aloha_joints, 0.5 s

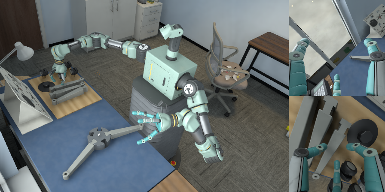R joints 79 71 -82 74 117 -97 124, 491 -566 84, 10 0 -100, -2 -100 0, 56, tips 0 -36 146, 31 18 147, -31 18 147. L joints 24 54 7 144 -144 71 -85, 477 248 367, 88 -47 -8, -47 -88 -4, 142, tips 0 82 147, 71 -41 147, -71 -41 147. Torso joints 338. Base. Camera 992 732 1172, -55 -51 -66, -75 65 12
[0.425, 0.935, 0.126, 2.517, -2.506, 1.231, -1.479, 1.00, 0.000, 0.082, 0.147, 0.071, -0.041, 0.147, -0.071, -0.041, 0.147, 1.386, 1.237, -1.439, 1.299, 2.035, -1.697, 2.169, 0.40, 0.000, -0.036, 0.146, 0.031, 0.018, 0.147, -0.031, 0.018, 0.147, 0.338, 0.000, 0.000, 0.000]

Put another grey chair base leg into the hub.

[0.425, 0.935, 0.126, 2.517, -2.505, 1.231, -1.479, 1.00, 0.000, 0.082, 0.147, 0.071, -0.041, 0.147, -0.071, -0.041, 0.147, 1.300, 1.225, -1.443, 1.284, 1.981, -1.579, 2.117, 0.40, 0.000, -0.036, 0.146, 0.031, 0.018, 0.147, -0.031, 0.018, 0.147, 0.338, 0.000, 0.000, 0.000]
